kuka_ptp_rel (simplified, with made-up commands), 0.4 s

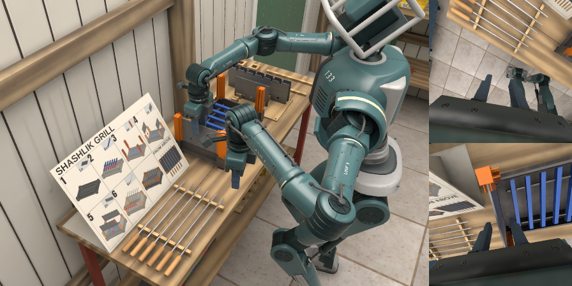R joints 92 -8 -93 55 -86 88 -103, 508 94 143, 0 1 -100, -24 -97 0, 38. L joints 113 88 -96 128 101 -103 42, 312 362 222, 0 0 -100, 2 -100 0, 37. Torso joints 354. Base. Camera 161 1125 1041, 20 -72 -67, -96 -28 0

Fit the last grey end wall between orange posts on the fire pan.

R: PTP_REL {A1 1.26, A2 0.56, A3 0.73, A4 0.76, A5 0.66, A6 1.12, A7 0.23}
R: GRIP(37.8)
L: PTP_REL {A1 0.02, A2 0.03, A3 0.02, A4 0.06, A5 0.01, A6 -0.02, A7 0.02}
